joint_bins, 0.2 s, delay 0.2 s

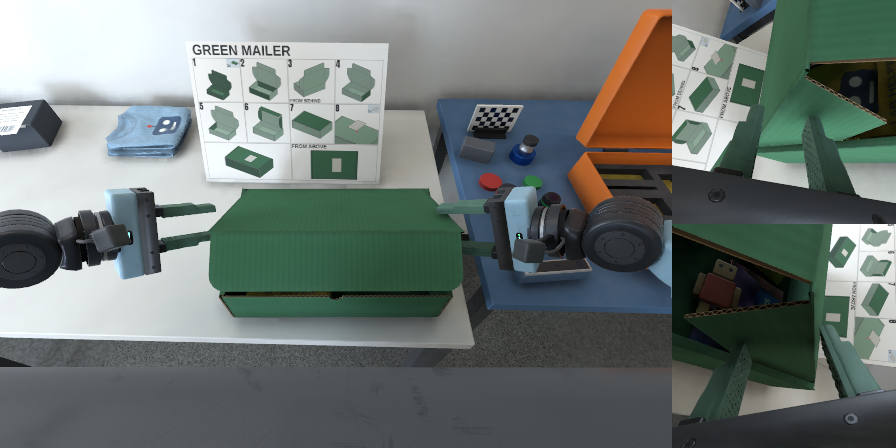R joints 61 69 -64 122 82 -27 -92, 450 -183 945, 43 72 -55, 50 32 81, 57. L joints 57 74 -61 126 86 -18 -80, 441 197 971, 49 -74 -45, -64 4 -77, 32. Torso joints 469. Base. Head 0 54. Camera 145 0 1378, 58 0 -81, 0 -100 0

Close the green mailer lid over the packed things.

128 128 128 128 128 128 128 132 142 119 131 122 131 98 146 49 128 128 128 128 128 128
